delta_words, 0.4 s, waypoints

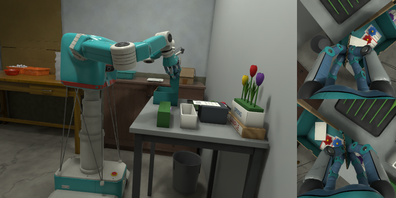R 150 87 1055, 39 85 37, -22 47 -85, 6, tips 0 -7 124, 10 0 122, 0 12 123, -6 0 123. L 190 80 1294, 26 84 -47, -5 -48 -88, 7, tips 0 9 122, 8 0 123, 0 -11 123, -6 0 123. Base. Camera 1043, 1 21 98, 100 -6 0

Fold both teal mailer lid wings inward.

R left 12 down 3 away 16 tipaway 7 cw 16 tipright 2 close 6t500510495i490500495m500487493r512500492 L left 16 down 4 near 12 tipnear 8 ccw 16 close 7t500492495i487500493m500515492r513500492 B500500500
